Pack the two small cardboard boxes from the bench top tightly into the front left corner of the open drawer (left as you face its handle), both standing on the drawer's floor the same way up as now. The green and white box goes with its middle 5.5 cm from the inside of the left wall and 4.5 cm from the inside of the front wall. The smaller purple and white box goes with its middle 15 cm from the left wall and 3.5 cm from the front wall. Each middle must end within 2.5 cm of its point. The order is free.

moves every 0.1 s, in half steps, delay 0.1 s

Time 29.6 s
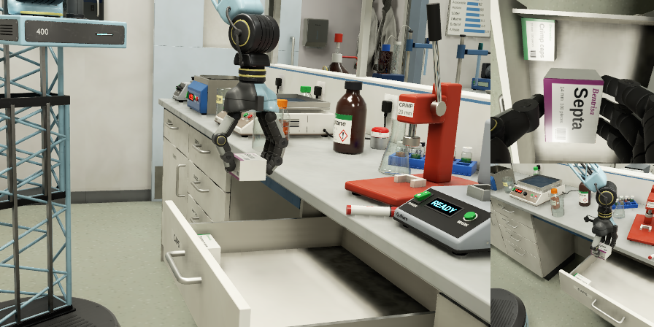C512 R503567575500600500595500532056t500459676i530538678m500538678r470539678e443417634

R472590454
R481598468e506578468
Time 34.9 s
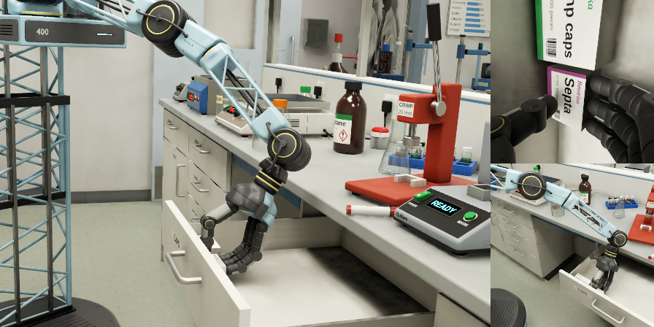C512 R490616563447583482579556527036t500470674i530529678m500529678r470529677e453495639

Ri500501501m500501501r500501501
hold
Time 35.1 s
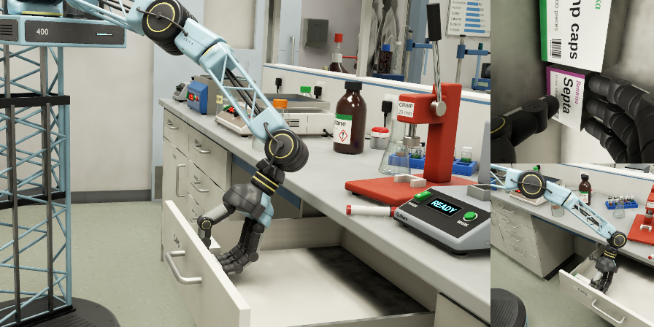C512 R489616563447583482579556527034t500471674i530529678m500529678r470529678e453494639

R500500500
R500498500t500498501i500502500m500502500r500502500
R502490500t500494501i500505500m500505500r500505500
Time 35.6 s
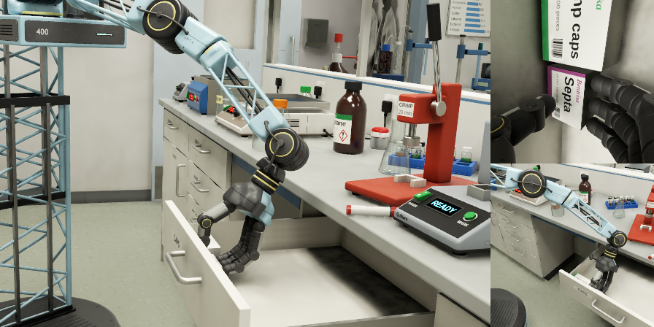C512 R489615563447583482579556527043t500466676i530532678m500532679r470532678e453493639

R517432504502500490500t500488500i500512500m500512500r500512500e529406518
R518414509505500487500t500488500i500512500m500512500r500512500e531384531
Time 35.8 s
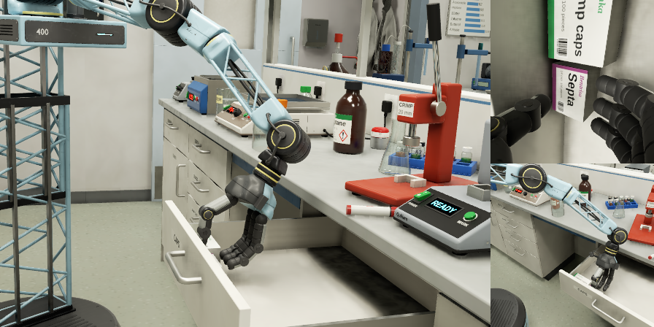C512 R491609563449584482580554527055t500460676i530538679m500539679r470539678e455488639

R515408516506500483500t500487500i500512500m500512500r500512500e532376543
R510402525507500481500t500487500i500512500m500512500r500512500e531370557
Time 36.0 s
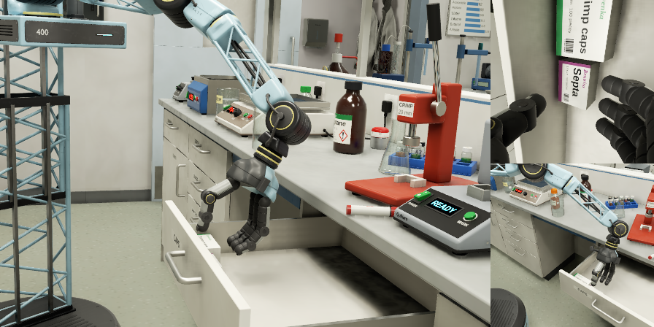C512 R493600565453587484582549528069t500453676i530546679m500546679r470546678e458477642

R503400536507500479500t500487500i500512500m500512500r500512500e526368570
R493406546507500479500t500487500i500512500m500512500r500512500e519376571
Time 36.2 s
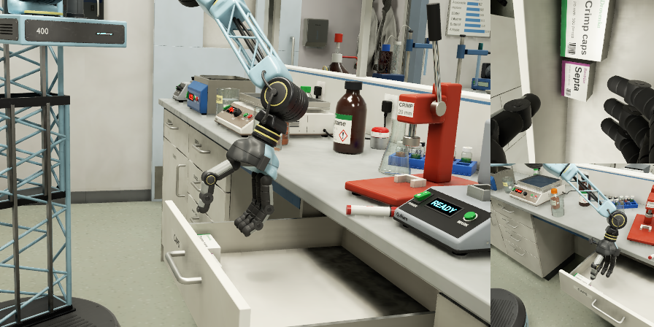C512 R494590567460591486586543529083t500446676i530553679m500553679r470553678e462463648

R487414552507500479500t500487500i500512500m500512500r500512500e504372559
R479424557509500482500t500487499i500512499m500512499r500512499e490376541
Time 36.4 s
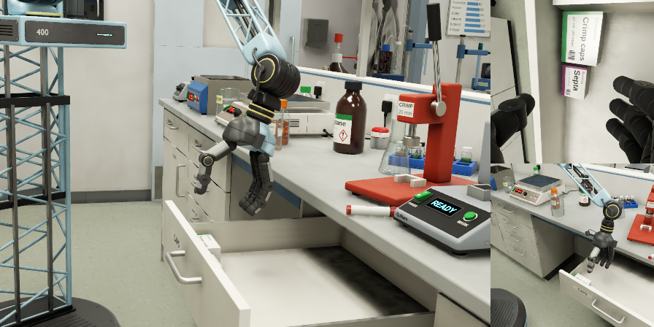C512 R493581572467594488589535530097t500439676i530560679m500560679r470560678e464449656

R477432558508500484500t500487499i500512499m500512499r500512499e479382528
R478440554508500485500t500487500i500512500m500512500r500512500
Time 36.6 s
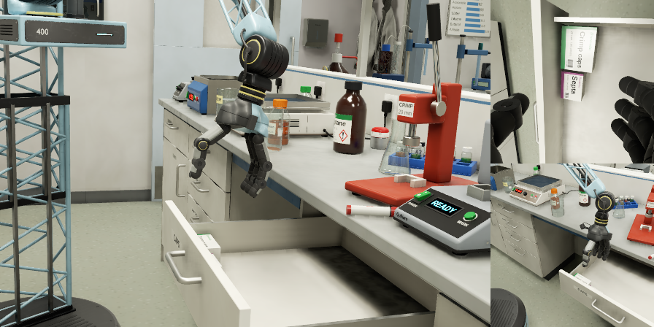C512 R491573578474596490591527531112t500432676i530567678m500567678r470567678e463436660

R484450548505502487500t500488500i500512500m500512500r500512500
R487464534504500491500
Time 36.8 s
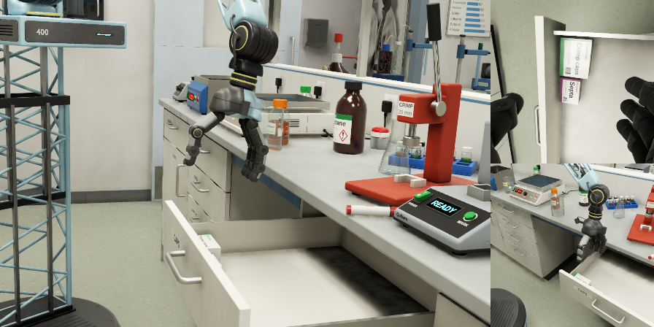C512 R489567584480598492592522532127t500424676i530575678m500575678r470575678e460424663

R490476522503500495500t500494500
R495486513t500497500
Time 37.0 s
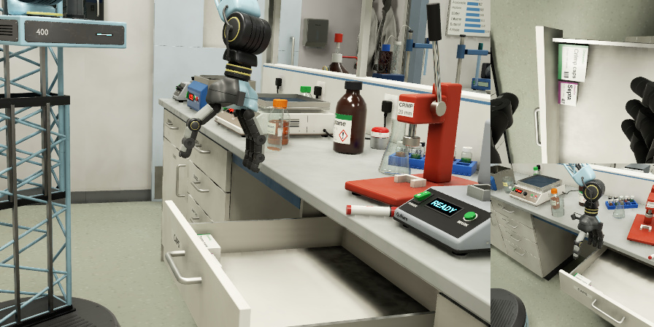C512 R488564587483598493593518532137t500419676i530580678m500580678r470580678e458417664

hold
hold
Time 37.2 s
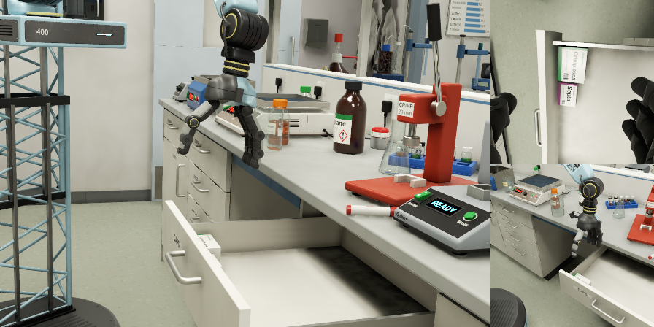C512 R488563588484598494593517532139t500418676i530580678m500580678r470580678e456414664

hold
hold
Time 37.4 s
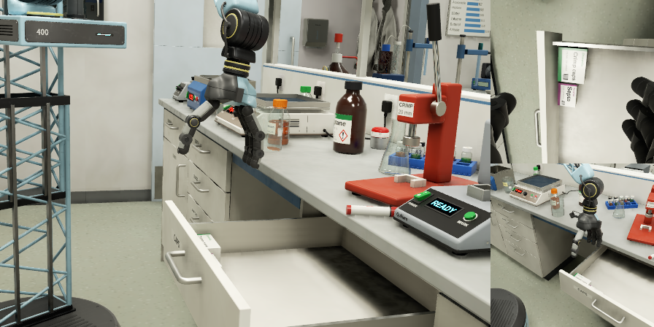C512 R488563589483598494593518532140t500417676i530580678m500580678r470580678e456414664

hold
hold
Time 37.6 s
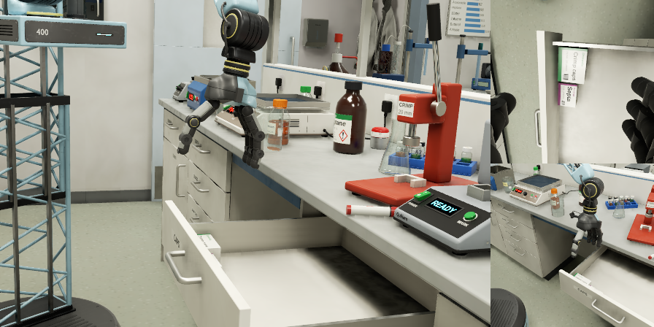C512 R488563588483598494593518532140t500417676i530580678m500580678r470580678e456414664

hold
hold
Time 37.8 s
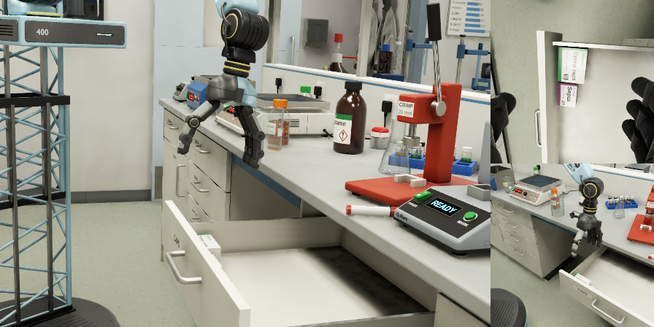C512 R488563588483598494593518532140t500417676i530580678m500580678r470580678e457414664

hold
hold
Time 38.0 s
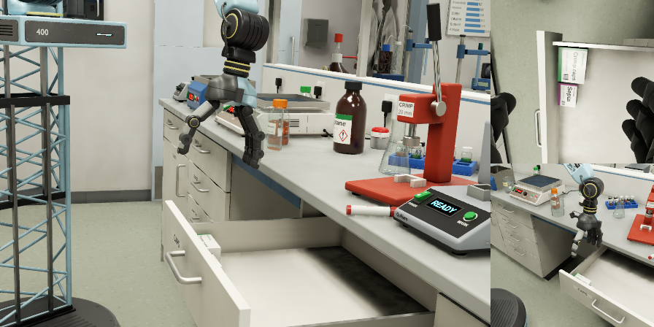C512 R488563588483598494593518532140t500417676i530580678m500580678r470580678e457414664

hold
hold
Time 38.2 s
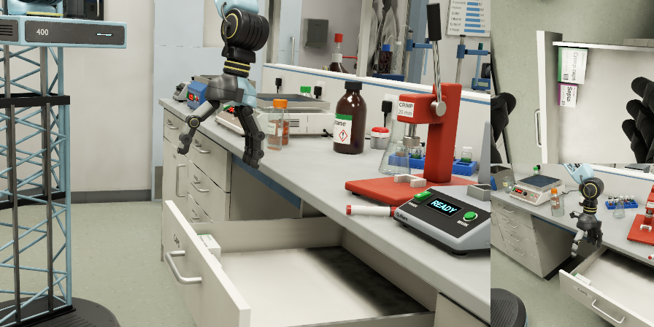C512 R488563588483598494593518532140t500417676i530580678m500580678r470580678e457414664

done
